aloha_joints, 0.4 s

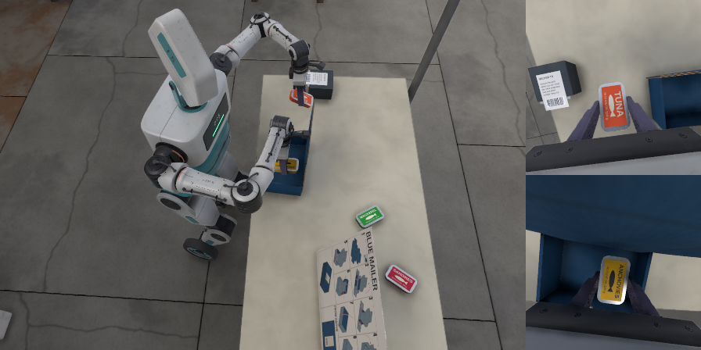R joints 98 6 -94 99 92 -85 81, 388 46 901, 8 1 -100, 20 -98 1, 60. L joints 63 79 -46 125 91 -104 54, 363 360 953, 10 2 -100, 18 -98 0, 60. Torso joints 318. Base. Camera 597 -696 2208, -19 45 -87, 94 33 -3
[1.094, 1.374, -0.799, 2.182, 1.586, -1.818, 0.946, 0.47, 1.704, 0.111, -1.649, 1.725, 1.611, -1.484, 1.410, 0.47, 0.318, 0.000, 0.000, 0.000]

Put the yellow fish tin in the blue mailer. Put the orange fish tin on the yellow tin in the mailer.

[1.093, 1.368, -0.799, 2.173, 1.591, -1.822, 0.944, 0.42, 1.576, 0.089, -1.759, 1.694, 1.464, -1.374, 1.444, 0.42, 0.318, 0.000, 0.000, 0.000]
